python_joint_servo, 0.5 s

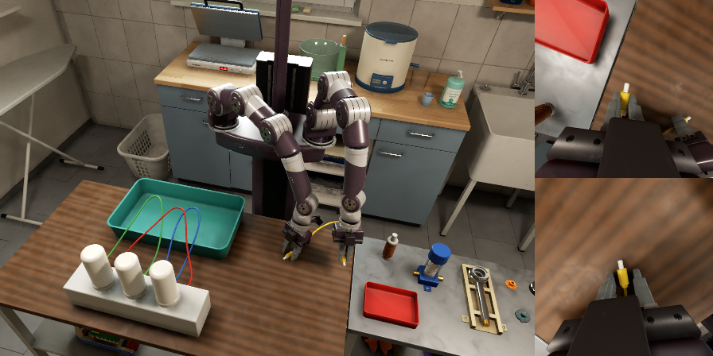R joints -53 67 23 56 -27 36 110, 401 164 15, 22 -15 -96, -58 -82 0, 33. L joints 26 24 55 83 48 6 -62, 430 350 91, 26 4 -96, 19 -98 1, 14. Torso joints 827. Base. Camera 1277 251 1148, -73 -15 -66, -23 97 3
right.servo_j([-0.921, 1.163, 0.409, 0.984, -0.466, 0.625, 1.923])
right.gripper.move(0.033)
left.servo_j([0.449, 0.413, 0.955, 1.449, 0.837, 0.101, -1.079])
left.gripper.move(0.014)
torso.move(0.827)
base.move(0.000, 0.000, 0.000)

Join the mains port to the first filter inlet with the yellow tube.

right.servo_j([-0.921, 1.134, 0.413, 1.004, -0.464, 0.631, 1.919])
right.gripper.move(0.000)
left.servo_j([0.449, 0.412, 0.954, 1.451, 0.836, 0.101, -1.078])
left.gripper.move(0.000)
